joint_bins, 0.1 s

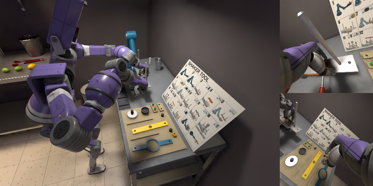R joints 112 78 -62 131 80 -81 43, 435 -253 307, 0 0 -100, 99 17 0, 11, tips 15 29 124, 15 65 125, 6 43 74, -10 40 66. L joints 96 29 -71 105 39 -100 87, 557 74 174, 1 -6 -100, -93 -37 1, 28, tips 21 -16 125, 15 -75 126, 6 -43 74, -10 -40 66. Torso joints 433. Base. Camera 304 -792 796, 19 73 -65, 97 -25 -1

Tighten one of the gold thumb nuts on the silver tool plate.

128 127 128 128 128 128 128 29 128 128 128 128 128 128 128 128 128 128 128 128 128 123 127 122 127 120 134 64 128 128 128 128 128 128 128 128 128 128 128 128 128 128 128 128
